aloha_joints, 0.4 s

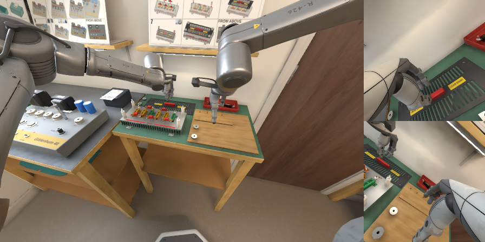R joints 132 64 -116 120 -96 66 -82, 533 -168 124, 0 0 -100, 95 -31 0, 89, tips 9 -5 134, 23 108 136, 5 93 134, -11 44 71. L joints 109 38 -109 88 79 -41 66, 775 17 61, 0 0 -100, -95 31 0, 21, tips 15 -32 134, 26 -69 136, 7 -70 135, -11 -44 71. Torso joints 564. Base. Head -5 41. Camera 140 -8 421, 75 -6 -65, -8 -100 0
[1.898, 0.666, -1.903, 1.543, 1.372, -0.719, 1.154, 0.21, 0.015, -0.032, 0.134, 0.026, -0.069, 0.136, 0.007, -0.070, 0.135, -0.011, -0.044, 0.071, 2.304, 1.110, -2.031, 2.097, -1.677, 1.148, -1.428, 0.86, 0.009, -0.005, 0.134, 0.023, 0.108, 0.136, 0.005, 0.093, 0.134, -0.011, 0.044, 0.071, 0.564, 0.000, 0.000, 0.000, -0.082, 0.708]

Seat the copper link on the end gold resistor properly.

[1.898, 0.666, -1.903, 1.543, 1.372, -0.719, 1.153, 0.22, 0.016, -0.032, 0.134, 0.026, -0.071, 0.136, 0.006, -0.070, 0.135, -0.011, -0.044, 0.071, 2.304, 1.110, -2.031, 2.097, -1.677, 1.148, -1.428, 1.00, 0.009, -0.010, 0.133, 0.025, 0.112, 0.135, 0.007, 0.112, 0.135, -0.011, 0.044, 0.071, 0.564, 0.000, 0.000, 0.000, -0.082, 0.708]
